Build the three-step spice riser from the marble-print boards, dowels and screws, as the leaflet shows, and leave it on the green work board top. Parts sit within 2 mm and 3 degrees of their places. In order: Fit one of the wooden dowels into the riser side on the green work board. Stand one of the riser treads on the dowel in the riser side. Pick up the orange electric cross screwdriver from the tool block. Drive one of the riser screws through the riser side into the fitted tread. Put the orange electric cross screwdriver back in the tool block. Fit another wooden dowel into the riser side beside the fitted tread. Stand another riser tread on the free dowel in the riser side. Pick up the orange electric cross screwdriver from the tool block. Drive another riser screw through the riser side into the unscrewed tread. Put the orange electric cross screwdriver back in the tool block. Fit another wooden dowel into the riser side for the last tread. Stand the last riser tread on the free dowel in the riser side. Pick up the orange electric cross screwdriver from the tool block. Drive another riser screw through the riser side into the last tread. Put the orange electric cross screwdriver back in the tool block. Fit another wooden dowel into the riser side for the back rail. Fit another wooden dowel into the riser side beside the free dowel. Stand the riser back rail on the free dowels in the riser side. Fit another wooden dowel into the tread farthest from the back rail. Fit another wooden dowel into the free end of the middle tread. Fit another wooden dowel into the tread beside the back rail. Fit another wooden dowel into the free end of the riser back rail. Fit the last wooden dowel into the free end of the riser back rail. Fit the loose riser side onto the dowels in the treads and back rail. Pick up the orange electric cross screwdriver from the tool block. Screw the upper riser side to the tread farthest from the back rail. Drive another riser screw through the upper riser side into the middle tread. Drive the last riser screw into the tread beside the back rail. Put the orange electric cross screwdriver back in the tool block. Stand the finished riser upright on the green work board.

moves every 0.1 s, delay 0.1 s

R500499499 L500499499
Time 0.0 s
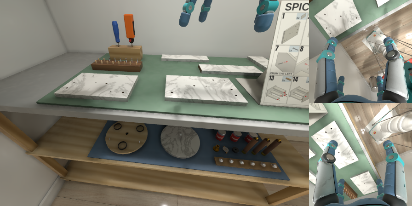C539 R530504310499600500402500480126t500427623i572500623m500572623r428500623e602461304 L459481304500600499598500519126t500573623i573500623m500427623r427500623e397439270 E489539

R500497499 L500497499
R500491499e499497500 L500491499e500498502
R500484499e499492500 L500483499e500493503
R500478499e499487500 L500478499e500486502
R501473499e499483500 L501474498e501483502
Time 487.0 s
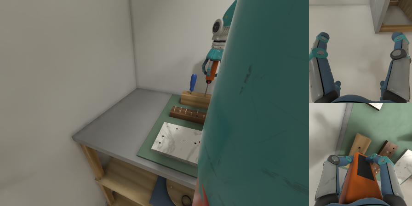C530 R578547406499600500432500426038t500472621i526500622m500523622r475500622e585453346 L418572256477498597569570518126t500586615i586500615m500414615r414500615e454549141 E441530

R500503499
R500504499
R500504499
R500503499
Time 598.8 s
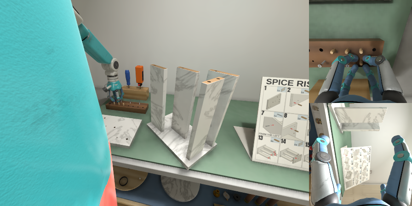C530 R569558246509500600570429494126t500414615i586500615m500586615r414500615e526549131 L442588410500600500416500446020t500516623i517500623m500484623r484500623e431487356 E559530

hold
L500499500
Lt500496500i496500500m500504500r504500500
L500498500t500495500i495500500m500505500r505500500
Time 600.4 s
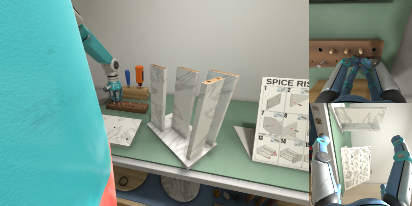C530 R569558246509500600570429494126t500414615i586500615m500586615r414500615e526549131 L442587410500600500416500446003t500508623i508500623m500492623r492500623e431486356 E559530

L500481499
L500476499
L499475499
L499483500
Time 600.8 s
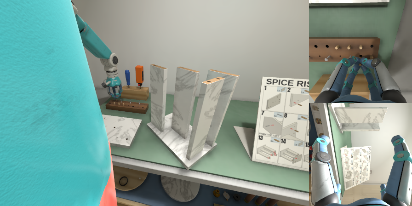C530 R569558246509500600570429494126t500414615i586500615m500586615r414500615e526549131 L442580410499600500416500446003t500508623i508500623m500492623r492500623e429480356 E559530

hold
hold
hold
hold
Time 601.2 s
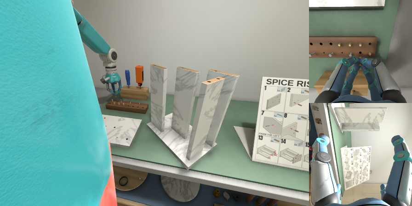C530 R569558246509500600570429494126t500414615i586500615m500586615r414500615e526549131 L442576410499600500416500446003t500508623i508500623m500492623r492500623e427476356 E559530

L505494501500495500500t500490494i486500492m500515491r515500491
L512489503500490500500t500484491i479500486m500522485r523500485
L521481504500484500500t500482489i476500483m500525482r525500482
L529474504500478500500
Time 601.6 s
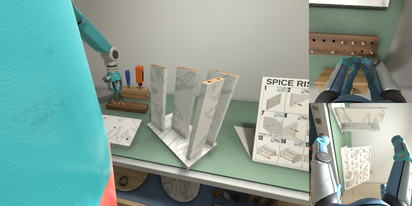C530 R569557246509500600570429494126t500414615i586500615m500586615r414500615e526549131 L445574410499600500420500440003t500508623i508500623m500492623r492500623e428476356 E559530

L536467503501473500500r525500482e509484503
L542463502501468499500e511482503
L544461498500466499500e510483502
L543461493500466500500e507484500
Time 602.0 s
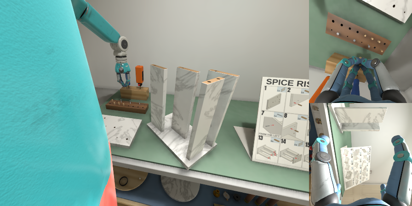C530 R569558246509500600570429494126t500414615i586500615m500586615r414500615e526549131 L460561412500600501449500414002t500507623i508500623m500492623r493500623e432469357 E559530

L540462487500467500500e504484499
L538463482500467499500
L535465477500469499500
L531467473500470500500
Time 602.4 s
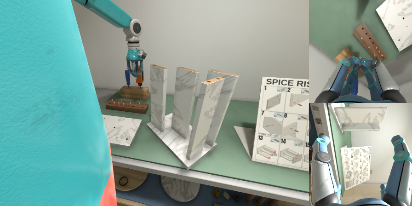C530 R569558246509500600570429494126t500414615i586500615m500586615r414500615e526549131 L478545406499600500495500400002t500507623i508500623m500492623r493500623e434462357 E559530

L527467468500470500500
L526466463500470499500
L522466459500470499500
L518467457499471499500
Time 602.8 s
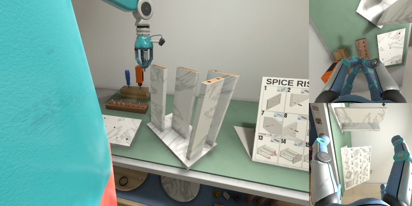C530 R569558246509500600570429494126t500414615i586500615m500586615r414500615e526549131 L490530393499600501539501408002t500507623i508500623m500492623r493500623e432456355 E559530

L515467455499471499500
L512468454499472500500
L509472458499475500500
L506476464500478500500
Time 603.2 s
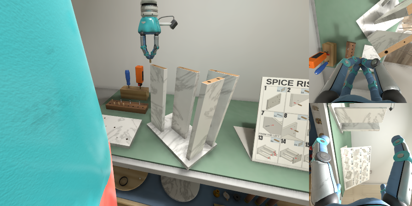C530 R569558246509500600570429494126t500414615i586500615m500586615r414500615e526549131 L497517373499600500573501432002t500507623i508500623m500492623r493500623e429452353 E559530

L504482473500484500500
L502488482499490499500
L501493490499494499500
hold
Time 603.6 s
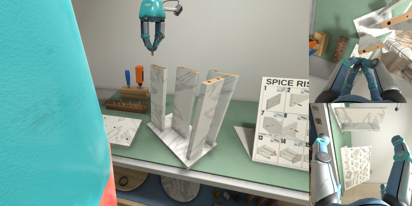C530 R569558246509500600570429494126t500414615i586500615m500586615r414500615e526549131 L499509361500600500587500451002t500507623i508500623m500492623r493500623e427450352 E559530

hold
hold
hold
L500501500t500482487i474500480m500527479r527500479
L501504499500500501500t500481486i473500479m500529477r528500478
